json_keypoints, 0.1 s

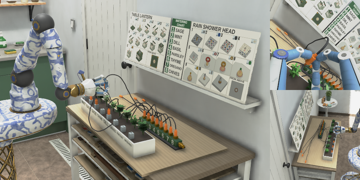R 427 -214 1090, 99 11 -2, 11 -97 21, 6, tips 0 -15 132, 6 7 131, -6 7 130. Base. Camera -369 -1752 1623, 51 81 -31, 85 -53 0
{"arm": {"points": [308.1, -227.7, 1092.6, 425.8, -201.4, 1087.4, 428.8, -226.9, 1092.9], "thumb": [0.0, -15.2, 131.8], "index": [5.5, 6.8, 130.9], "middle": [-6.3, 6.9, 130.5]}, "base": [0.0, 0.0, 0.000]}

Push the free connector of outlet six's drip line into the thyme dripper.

{"arm": {"points": [287.9, -230.7, 1047.5, 406.0, -208.4, 1040.7, 408.2, -227.9, 1044.8], "thumb": [0.0, 1.5, 120.9], "index": [-11.4, -6.2, 114.0], "middle": [9.5, -6.0, 114.4]}, "base": [0.1, 0.2, 0.000]}
